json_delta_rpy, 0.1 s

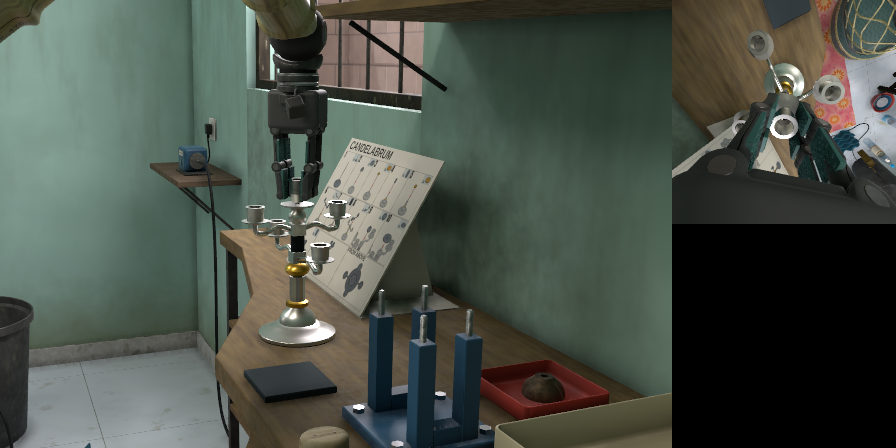R 754 56 1060, 0 0 -100, -75 66 0, 25. Camera 282 -1122 1259, 41 89 -20, 91 -41 1

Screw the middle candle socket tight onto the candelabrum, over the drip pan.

{"arm": {"position": {"x": 0.0, "y": -0.1, "z": -0.3}, "rotation": {"roll": 0.0, "pitch": -0.1, "yaw": -12.0}, "grip": 0.17}}
